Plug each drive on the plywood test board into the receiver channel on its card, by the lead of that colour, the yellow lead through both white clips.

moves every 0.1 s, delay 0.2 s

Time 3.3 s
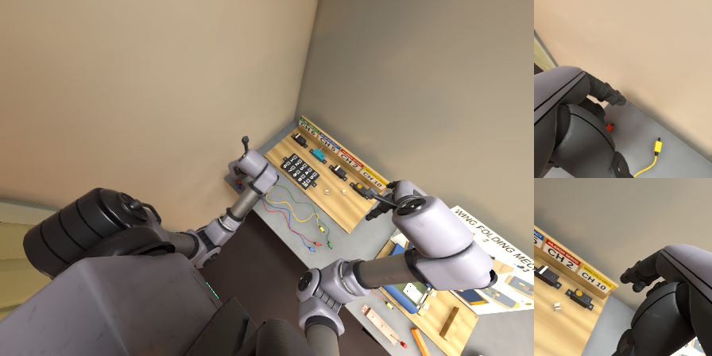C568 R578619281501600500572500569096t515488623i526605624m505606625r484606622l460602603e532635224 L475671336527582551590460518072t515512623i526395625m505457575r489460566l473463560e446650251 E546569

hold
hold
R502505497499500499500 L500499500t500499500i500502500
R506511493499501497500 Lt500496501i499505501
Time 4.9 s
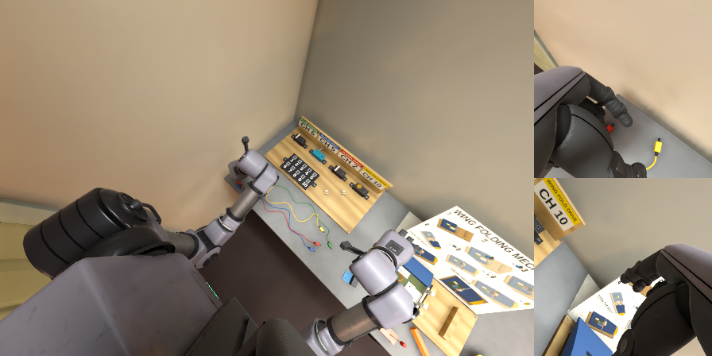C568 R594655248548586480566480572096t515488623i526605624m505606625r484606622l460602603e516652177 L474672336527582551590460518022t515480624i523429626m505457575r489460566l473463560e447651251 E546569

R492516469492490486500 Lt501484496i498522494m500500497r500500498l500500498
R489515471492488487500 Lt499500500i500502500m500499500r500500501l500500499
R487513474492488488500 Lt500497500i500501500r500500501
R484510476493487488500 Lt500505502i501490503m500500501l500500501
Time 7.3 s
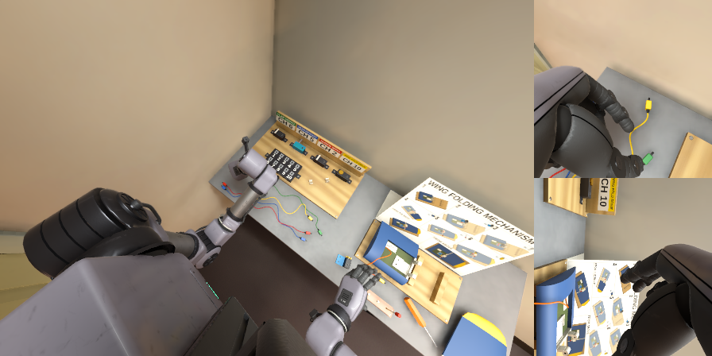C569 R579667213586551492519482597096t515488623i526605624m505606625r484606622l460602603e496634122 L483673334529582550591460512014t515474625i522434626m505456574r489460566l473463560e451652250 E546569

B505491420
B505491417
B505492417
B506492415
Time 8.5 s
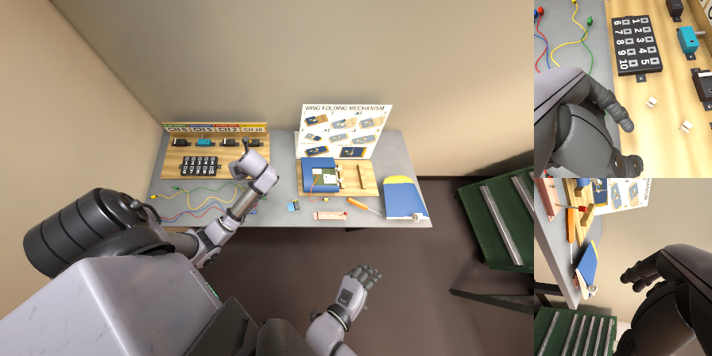C568 R580667218586551495517483597096t515488623i526605624m505606625r484606622l460602603e499634124 L481674336528582550590460515014t515474625i522434626m505456574r489460566l473463560e450652252 E546569

B502497476
B501498486
hold
hold
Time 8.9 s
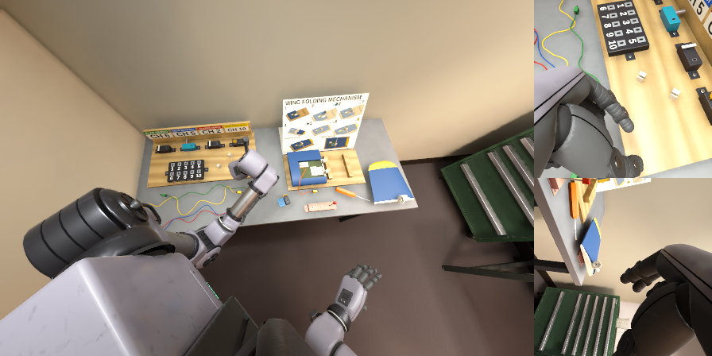C569 R581667221586551497514482598096t515488623i526605624m505606625r484606622l460602603e503634125 L477674335526582551590460518014t515474625i522434626m505456574r489460566l473463560e450652250 E546569

hold
hold
hold
L499501500500504500500
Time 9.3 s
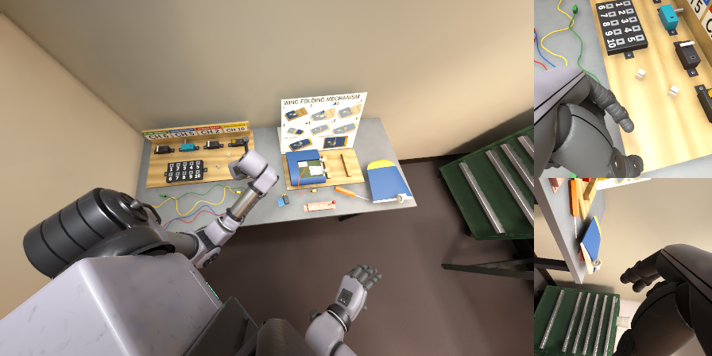C569 R584666221586551496515483597096t515488623i526605624m505606625r484606622l460602603e505633126 L482672336527582551590460517014t515474625i522434626m505456574r489460566l473463560e454651252 E546569

L498502501501508500500
L495504502501515501500
L493505503502522502500
L493507503503527502500
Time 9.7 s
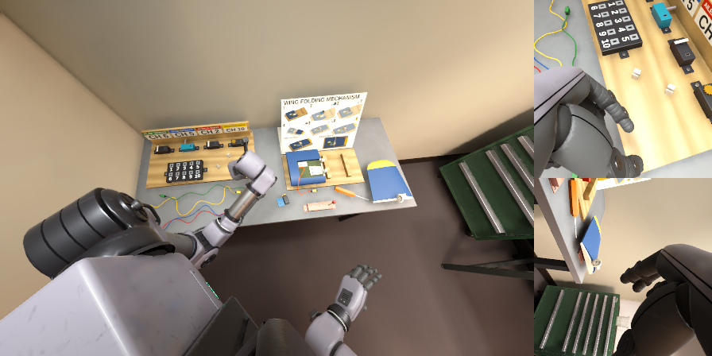C569 R584666221586551496515483597096t515488623i526605624m505606625r484606622l460602603e505633126 L481674337534582547592461503014t515474625i522434626m505456574r489460566l473463560e450651250 E546569

L494508502504529503500
L496508500505530504500
L497507499506530505500
L498507498506530505500
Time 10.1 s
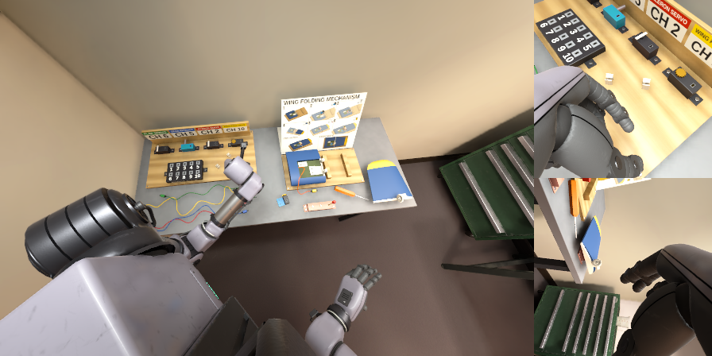C569 R584666221586551496515483597096t515488623i526605624m505606625r484606622l460602603e505633125 L480676337546581536588465468014t515474625i522434626m505456574r489460566l473463560e437651246 E546569

L498507498506529505500
L498507498507530505500
L498507497507529505500
L499507497507529505500
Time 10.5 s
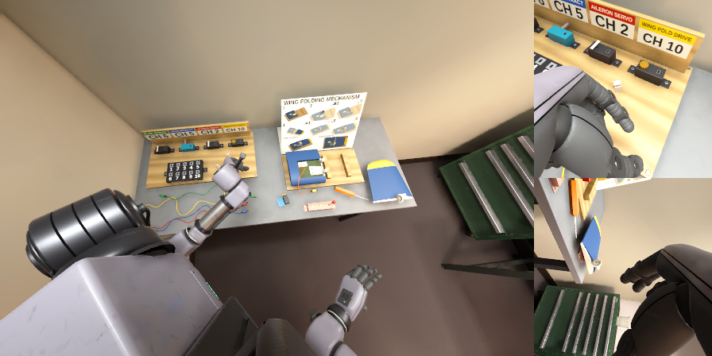C569 R584666221586551496515483597096t515488623i526605624m505606625r484606622l460602603e505633125 L479679336552582522568476431014t515474625i522434626m505456574r489460566l473463560e423648243 E546569

L500507497507529505500
L499507497508529505500
L499507497508529505500
L499507497508529505500
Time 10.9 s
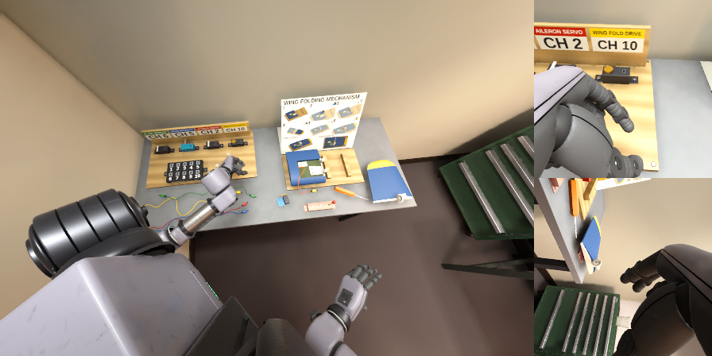C569 R584666221586551496515483597096t515488623i526605624m505606625r484606622l460602603e505633125 L479683334552585508531490405014t515474625i522434626m505456574r489460566l473463560e409643245 E546569

L500507497508529505500
L499507497508528505500
L499507497508529505500
L499507497509530505500
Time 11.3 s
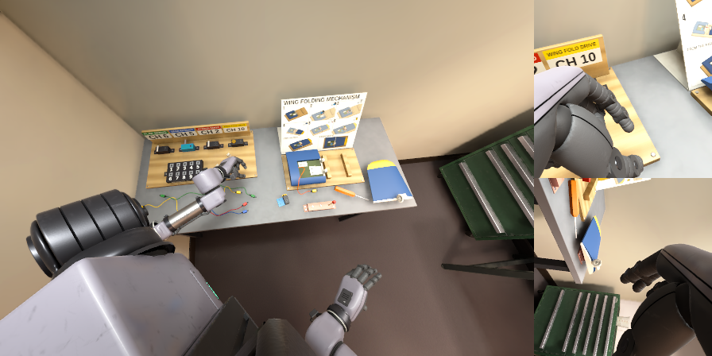C569 R584666221586551496515483597096t515488623i526605624m505606625r484606622l460602603e505633125 L479685332547588499495501400014t515474625i522434626m505456574r489460566l473463560e397637251 E546569

L499507496509529504500
L498507496509529504500
L498507496510529504500
L498507496511529504500
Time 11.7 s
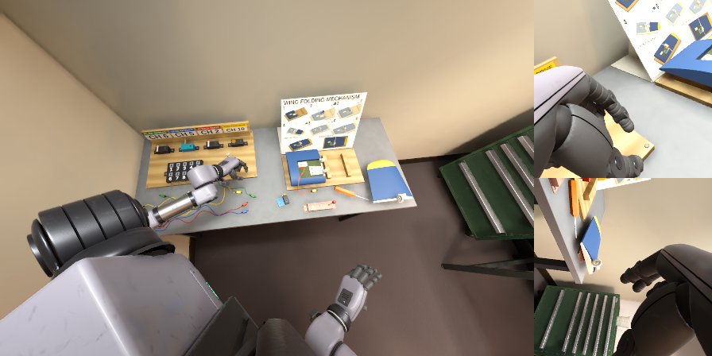C569 R584666221586551496515483597096t515488623i526605624m505606625r484606622l460602603e505633125 L478689330538592491450513414014t515474625i522434626m505456574r489460566l473463560e388631260 E546569

L497507495511529503500
L496506495511529503500
L496506495511529503500
L497506494511528503500
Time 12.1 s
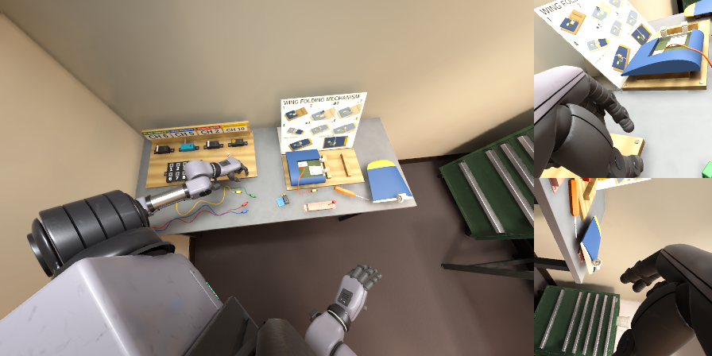C569 R584666221586551496515483597096t515488623i526605624m505606625r484606622l460602603e505633126 L476692328530595493420522444014t515474625i522434626m505456574r489460566l473463560e383624270 E546569

L497506494511528503500
L496506495512528503500
L495506495512529502500
L493506494512529500500
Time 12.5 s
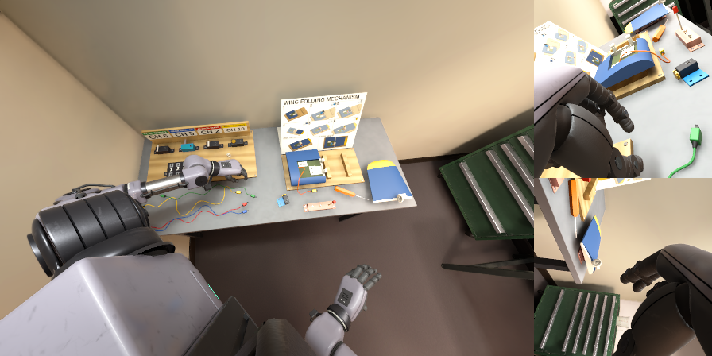C569 R584666221586551496515483597096t515488623i526605624m505606625r484606622l460602603e505633126 L475695326525597498404524483014t515474625i522434626m505456574r489460566l473463560e381618281 E546569

L493505494511529499500
L492505495511529498500
L491505495511528497500
L489505495512529496500
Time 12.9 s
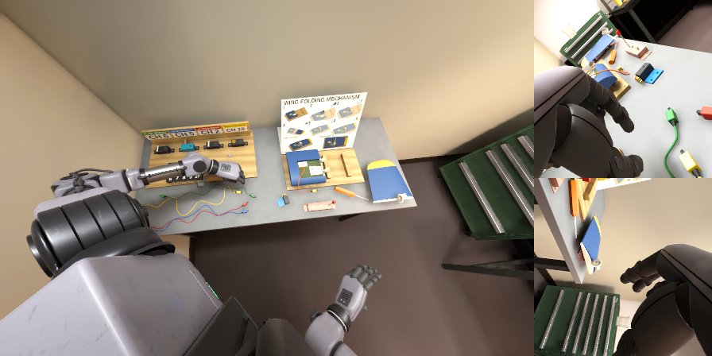C569 R584666221586551496515483597096t515488623i526605624m505606625r484606622l460602603e505633126 L472697324527596504407525526014t515474625i522434626m505456574r489460566l473463560e381614289 E546569

L488505495512529495500
L489505495511528494500
L488504496511528493500
L487504496511528493500
